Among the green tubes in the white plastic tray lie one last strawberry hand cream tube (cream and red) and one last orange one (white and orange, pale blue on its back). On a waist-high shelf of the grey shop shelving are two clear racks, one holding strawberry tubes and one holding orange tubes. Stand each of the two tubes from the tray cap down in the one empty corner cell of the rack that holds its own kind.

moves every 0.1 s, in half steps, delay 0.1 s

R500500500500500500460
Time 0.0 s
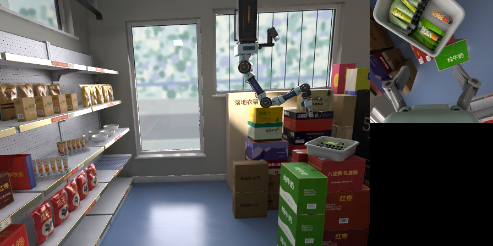C511 R746577662517598488469494405096e675549704

R508488498499496498460
R521470496495490496460
R536448495492484493462
R547432496490480489500
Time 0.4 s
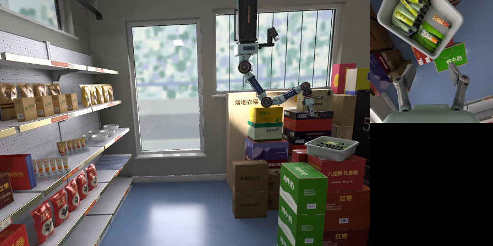C511 R749573661519597487474492404068e677548703

R555416494488476486500
R555412497486474487500
R553410497485474488500
R550408501485474488500
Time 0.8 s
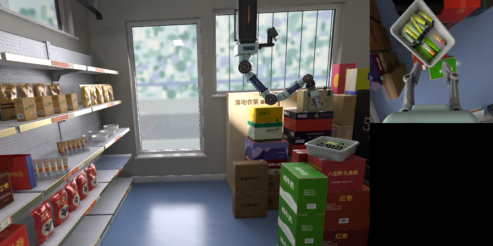C511 R760555660531593482490485402049e684543701

R547404503484474486500
R543408505484474486500
R539410507485476488500
R536410508485478488500
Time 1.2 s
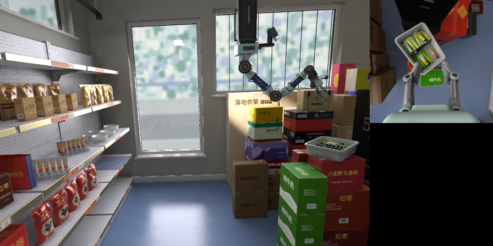C511 R770535661543587478507473404049e692536699

R530420509486480489500
R520442508489484492500
R512466505493490495500
R505486502
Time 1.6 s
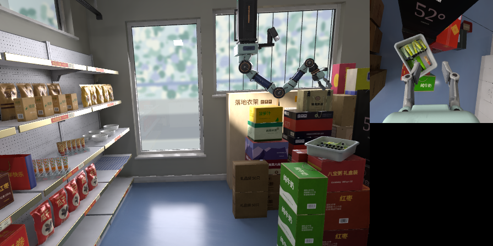C511 R776520663552582477518463409049e698529698

hold
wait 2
B499497502
B498490507
B496479513
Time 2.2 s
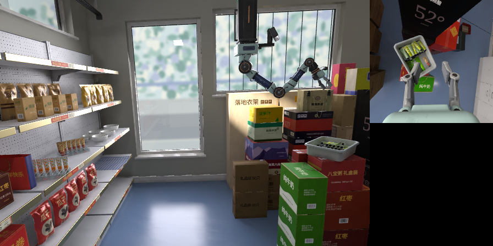C511 R776519663553582477519462409049e699529696

B494468520
B493458527
B492451532
B490444537
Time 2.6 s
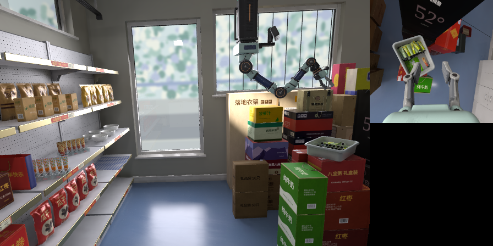C511 R777519659554582480523462410049e698529689

B489439540
B489436542
B489432543
B489433543
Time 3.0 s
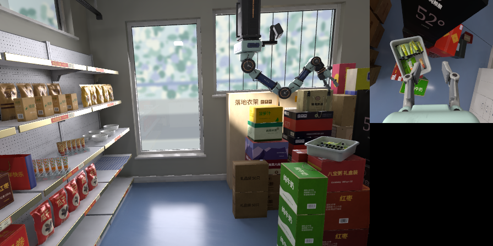C511 R780519650556582486534462414049e697529670

B490433543
B490437541
B490442538
B491449534
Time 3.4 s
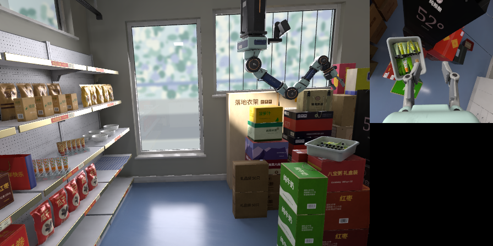C511 R784519640557582493544462419049e700529650

B493457529
B494466522
B495476516
B497486509
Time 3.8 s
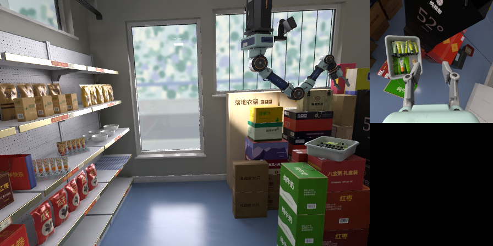C511 R787519634558582498551462423049e703529637

hold
hold
hold
hold
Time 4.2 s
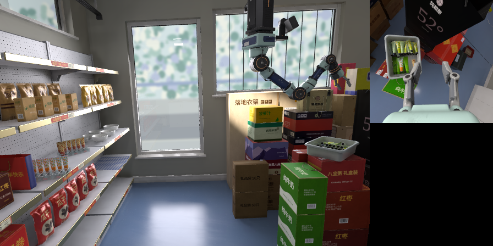C511 R788519633558582499553462424049e703529635

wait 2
R500506500
R500514500e500514500
R500522500e502524500
R500528500e502530500
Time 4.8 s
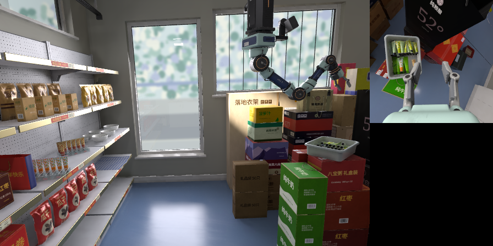C511 R788521633558582499552462424049e703530635

R500532500e500534500
R500542500e498540500
R500548500e496546500
R500552500e496548500
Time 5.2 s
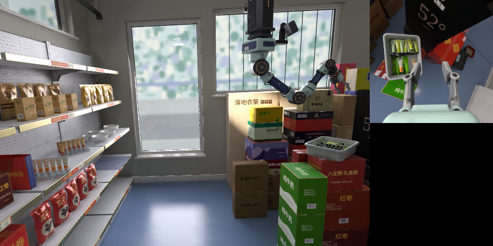C511 R788529633558582499552462424049e703540635

R500550500e498548500
R500546500e498546500
R500538500e500540500
R500538500e500540500
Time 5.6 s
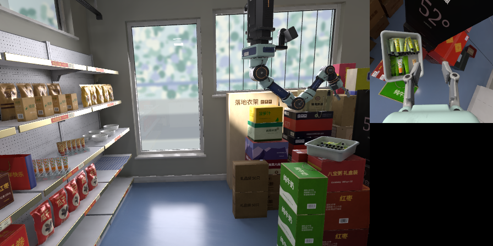C511 R788540633558582499552462424050e702550635

R500540500e500540500
R500542500e500542500
R500540500e500542500
R500542500e500542500
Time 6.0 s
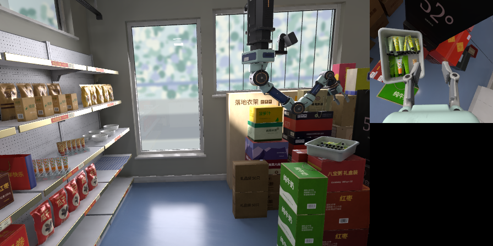C511 R788547633558582499552462424049e702556635

R500538500e500540500
R500542500e500542500
R500542500e500542500
R500540500e500540500
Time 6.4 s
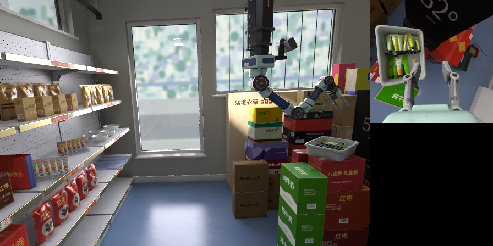C511 R788557633558582499552462424049e702565635

R500540500e500540500
R500542500e500542500
R500540500e500540500
R500538500e500540500
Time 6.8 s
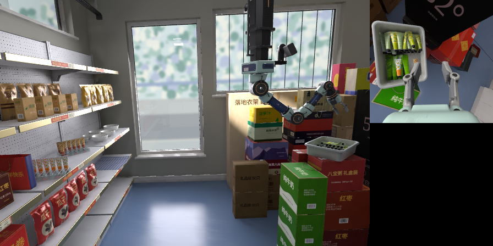C511 R788565633558582499553462424050e702574635

R500542500e500542500
R500542500e500542500
R500542500e500542500
R500540500e500542500
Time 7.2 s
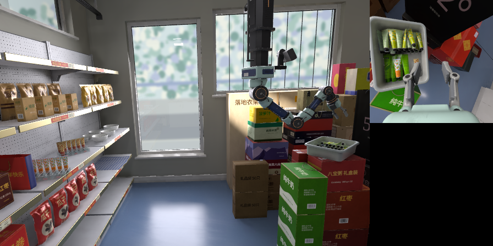C511 R788574633558582499553462424049e702583635

R500540500e500540500
R500540500e500540500
R500544500e500542500
R500542500e500542500
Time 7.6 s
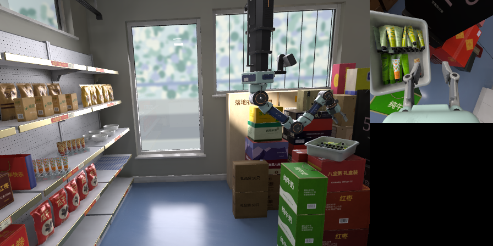C511 R788584633558582499553462424049e702594635

R500540500e500540500
R500538500e500540500
R500540500e500540500
R500540500e500540500
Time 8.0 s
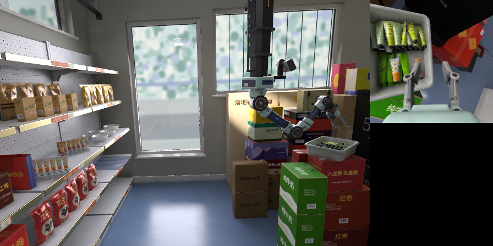C511 R788593633558582499552462424049e702603635

R500536500e502538500
R500530500e506536500
R500522500e506528500
R500514500e502516500
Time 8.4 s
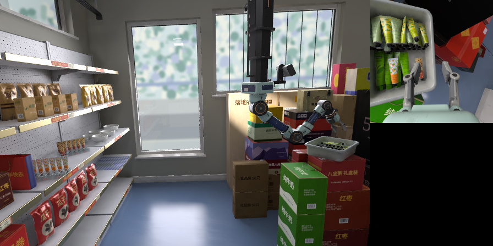C511 R788600633558582499552462424049e703609635

hold
hold
hold
hold
R508520497499500510492
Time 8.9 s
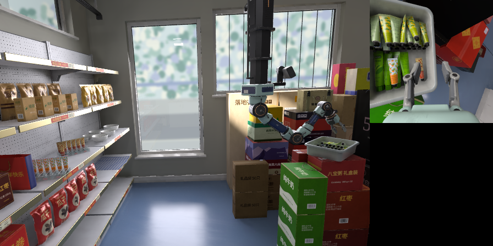C511 R788601633558582499552462424049e703611635

R516542497499500520500
R520558495500500530500
R516572493499500538500
R507578491499500544500
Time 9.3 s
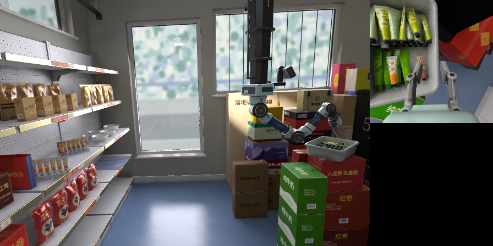C511 R790609633546589499557470424041e706608634

R498576494499498544500
R487570493499498542500
R481562493499500538500
R480546495498500530500
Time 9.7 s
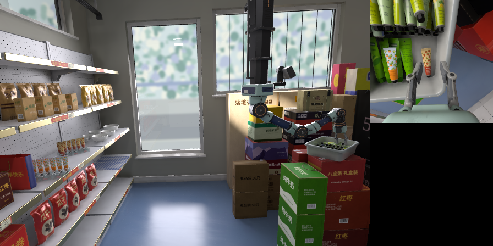C511 R791626631515599499565489425041e712598634

R482530497500498522500
R490516499
R496506498500500504500
hold
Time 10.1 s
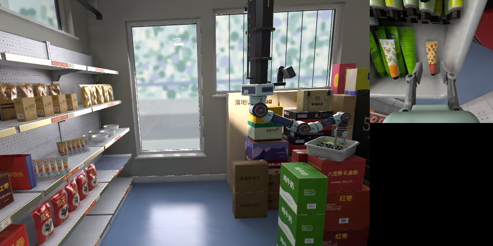C511 R787633630498600498566500425041e714593633

hold
hold
R502518500
R504536500498498500500
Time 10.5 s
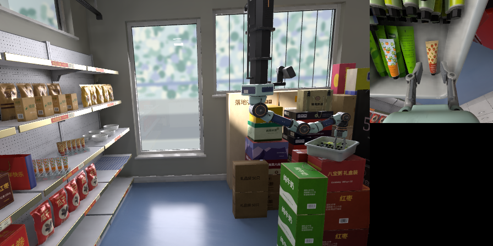C511 R787633630497600498566500425041e714593633

R502546500
R500544500500498498500
R500538500
R500530500
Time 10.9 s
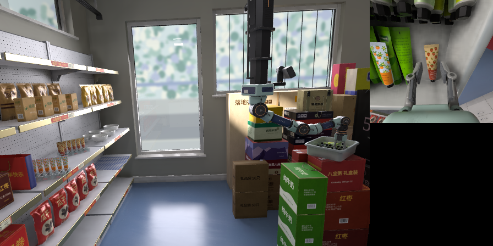C511 R787643630497600497567500426041e713596634

R502522500
R500516500
R500512500
R500510500
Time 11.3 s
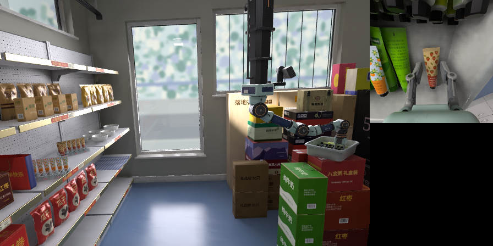C511 R787647630497600497567500426041e713596634

hold
R500502500
R500500500500500500460
R500500500500500500460
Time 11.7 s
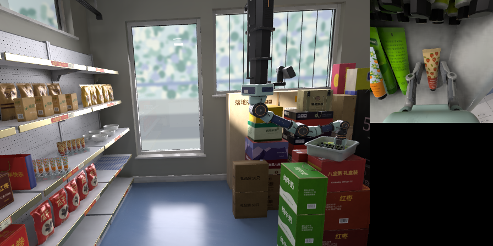C511 R787648630498600497567500426042e713597634

R500500500500500500460
hold
hold
hold
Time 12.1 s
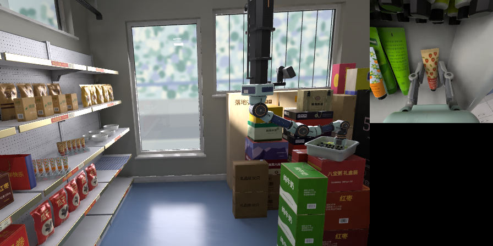C511 R787648630497600497567500426031e713597634

hold
hold
R500484500500500498500
R502464500500500494500
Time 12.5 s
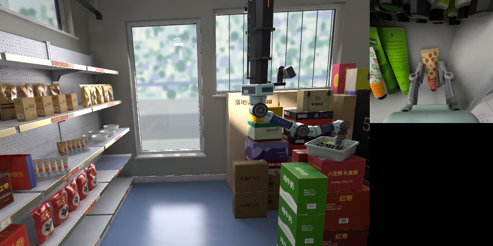C511 R787648630498600497567500426031e713597634

R502448500499500488500
R502436500501500480500
R504424500500500470500
R504412500499500462500
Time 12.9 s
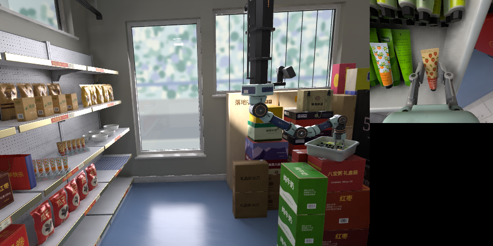C511 R788636630511599497566491426031e710601634

R502406502499500460500
R500406502499500460500
R494410504501498462500
R488416507501498464500
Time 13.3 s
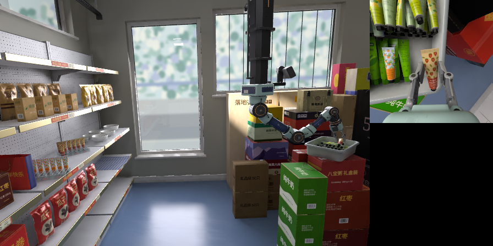C511 R788615630540592497561471426031e705609634

R488436505500498472500
R490456505501498480500
R494478502501500488500
hold
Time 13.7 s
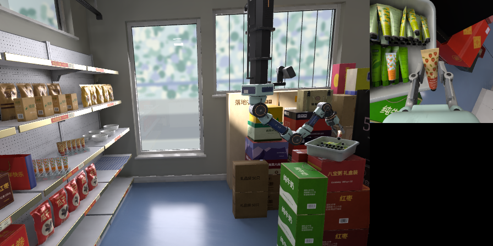C511 R785603631557582498555460426031e702613634

hold
hold
E498499
E482494
E453485
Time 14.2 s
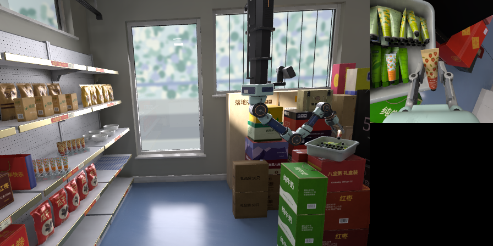C511 R785603631557582498555460426031e702613634

E418474
E391465
E378460
E383462
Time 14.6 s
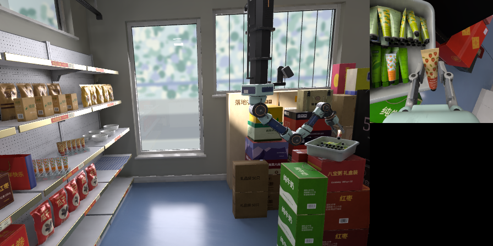C511 R785603631557582498555460426031e702613634

E407470
E442481
hold
hold
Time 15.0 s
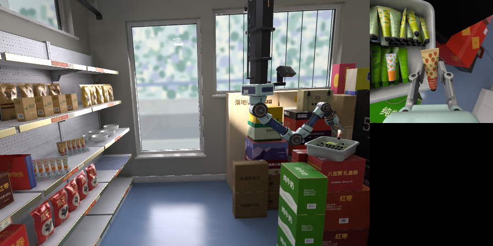C511 R785603631557582498555460426031e702613634

hold
hold
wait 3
B496504498
B490511493
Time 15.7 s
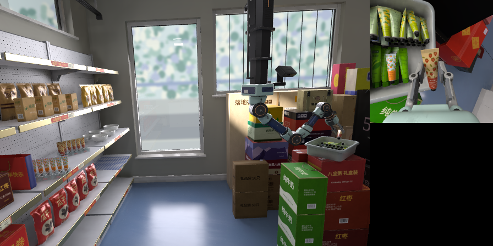C511 R785603631557582498555460426031e702613634

R496500502 B483518488
B476525484
B469531480
B464537477
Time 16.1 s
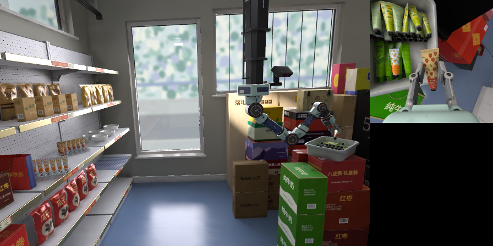C511 R777603631557582497552460425031e693613636

B459541474
B456546471
B453548469
B452550468
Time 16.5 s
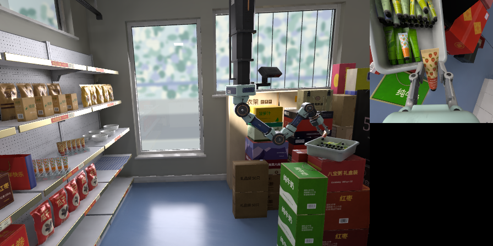C511 R754603630557582492547460421031e671613641

B453549469
R502500501 B455547470
B455546470
B459543473
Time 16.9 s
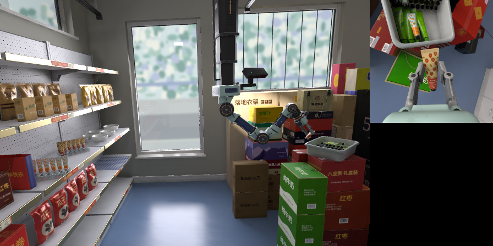C511 R723603631556582487538460416031e638613653

B463538476
B467534478
B473527482
B479521486
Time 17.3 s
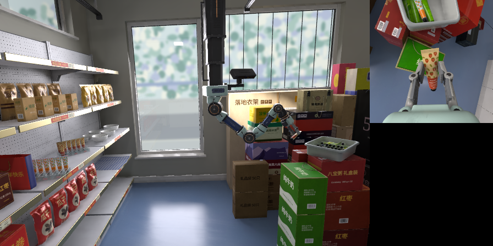C511 R704603634555582483532460414031e624613659

B487513492
B494506496
B495502495
B489503488
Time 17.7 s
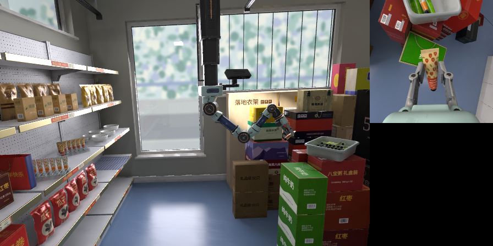C511 R695603636554582481530460413031e616613663

B479506477
B469510466
B460513457
B452516448
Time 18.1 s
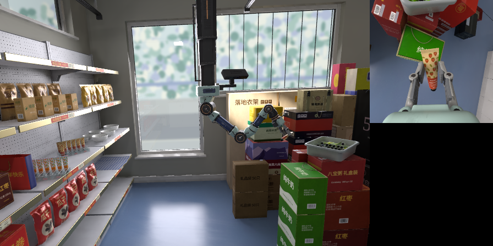C511 R681603627553582477523460411031e601613660

B445519440
B441521434
B437523431
B435524429
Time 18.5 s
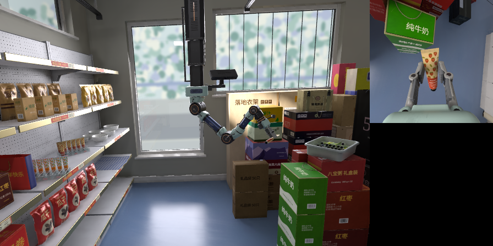C511 R650603613548582469509461409031e579613659

B436523429
B436523428
B438522430
B441521435
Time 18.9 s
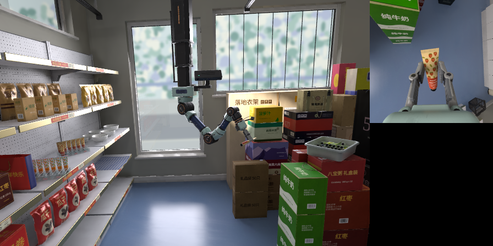C511 R604603603541582460489461409031e545613663

B447519442
B453516448
B461513456
B470510466
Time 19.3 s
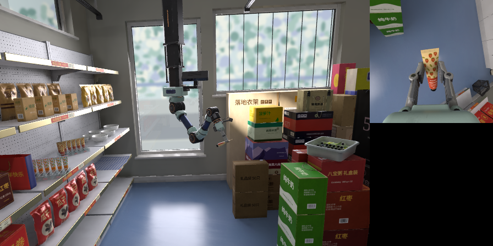C511 R564603603533582453473461412031e517613672

B478507476
B488503487
B495500494
B495497491
